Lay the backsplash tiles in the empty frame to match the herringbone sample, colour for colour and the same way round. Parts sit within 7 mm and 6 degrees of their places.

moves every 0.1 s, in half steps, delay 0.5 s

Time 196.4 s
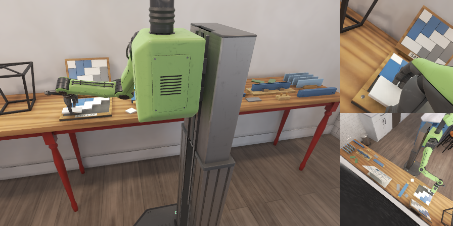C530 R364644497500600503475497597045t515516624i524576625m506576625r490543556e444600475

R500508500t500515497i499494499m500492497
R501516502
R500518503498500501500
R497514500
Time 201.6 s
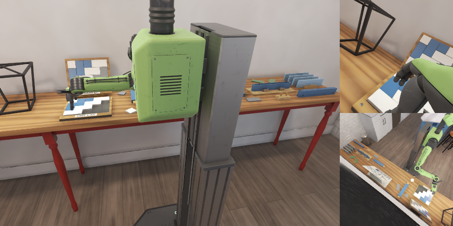C530 R365633496467594511448472581064t515507624i524586625m507586625r490540566e466592495

R500500500
B500500499
B502500492
R500500500 B504500479
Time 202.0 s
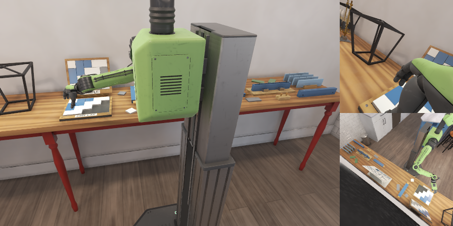C530 R366629493460591508437466569064t515507624i524586625m507586625r490540566e470584501

B507500464
R500502503 B510500450
R503500503 B513499439
R503500503 B515499431
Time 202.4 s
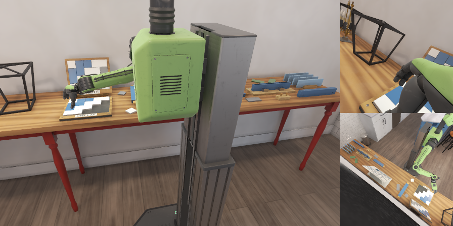C530 R366629493460591508437466570064t515507624i524586625m507586625r490540566e470584501

B516499427
B516499425
B515499426
B514499431
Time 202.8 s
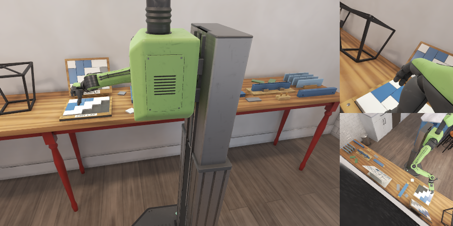C530 R376630509461591513445466576064t515507624i524586625m507586625r490540566e481584505

B513499440
B511499451
B508500464
R499498498 B504500478
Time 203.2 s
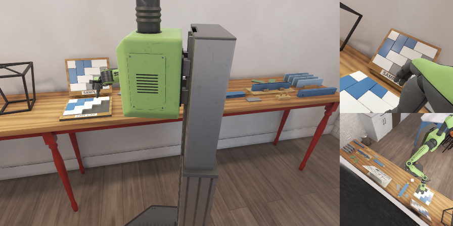C530 R397630535465591521463466586064t515507624i524586625m507586625r490540566e500584508

R497498497 B504500492
B512500500
B525500502
B534500501
